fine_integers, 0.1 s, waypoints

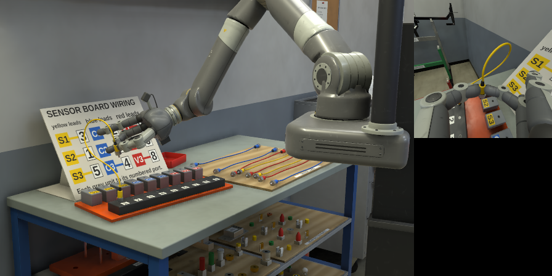R 662 108 176, 59 70 -41, 77 -64 0, 6, tips 0 -17 158, 30 102 174, 0 12 161, -30 95 176. Base. Camera -159 1385 506, 38 -90 -20, -92 -39 1
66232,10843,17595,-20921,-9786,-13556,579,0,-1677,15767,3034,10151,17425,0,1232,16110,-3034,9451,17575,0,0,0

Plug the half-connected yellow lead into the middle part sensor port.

71342,11251,14472,-22931,-7538,-14294,0,0,-774,15203,3034,10766,17001,0,-246,15287,-3034,9424,17586,2,0,2
